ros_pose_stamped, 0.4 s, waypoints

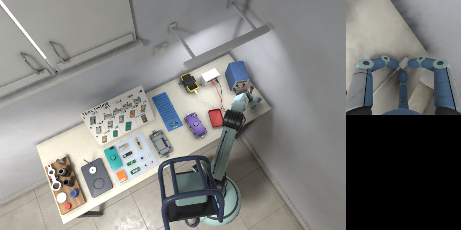R 199 -665 14, -23 -58 -79, -95 -4 30, 22, tips 0 -19 133, 16 9 133, -16 9 133. Base. Camera -10 294 1596, 29 -24 -92, -61 -79 1
pose: {position: {x: 0.1992, y: -0.6653, z: 0.0136}, orientation: {x: 0.713, y: -0.621, z: 0.109, w: 0.309}}
gripper: {position: 0.0219}
thumb: {thumb_x: 0.0000, thumb_y: -0.0192, thumb_z: 0.1325}
index: {index_x: 0.0163, index_y: 0.0095, index_z: 0.1328}
middle: {middle_x: -0.0163, middle_y: 0.0095, middle_z: 0.1326}
base: {forward: 0.0000, left: 0.0000, turn_left: 0.000}

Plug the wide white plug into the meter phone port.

pose: {position: {x: 0.1992, y: -0.6654, z: 0.0056}, orientation: {x: 0.712, y: -0.621, z: 0.109, w: 0.309}}
gripper: {position: 0.0223}
thumb: {thumb_x: 0.0000, thumb_y: -0.0187, thumb_z: 0.1330}
index: {index_x: 0.0169, index_y: 0.0095, index_z: 0.1330}
middle: {middle_x: -0.0168, middle_y: 0.0092, middle_z: 0.1328}
